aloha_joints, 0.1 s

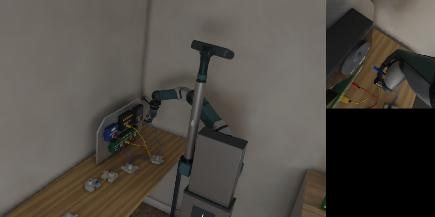R joints -69 53 62 54 77, 268 646 980, -55 21 -81, 83 -1 -56, 0, tips 18 36 105, 19 56 107, 7 45 63. Torso joints 671. Base. Camera -1434 -298 2020, 82 39 -42, 48 -87 11
[-1.206, 0.925, 1.089, 0.951, 1.337, 0.00, 0.018, 0.036, 0.105, 0.019, 0.056, 0.107, 0.007, 0.045, 0.063, 0.671, 0.000, 0.000, 0.000]

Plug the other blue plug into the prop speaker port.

[-1.210, 0.948, 1.048, 0.963, 1.342, 0.00, 0.021, 0.056, 0.092, 0.024, 0.036, 0.092, 0.007, 0.045, 0.063, 0.671, 0.000, 0.000, 0.000]
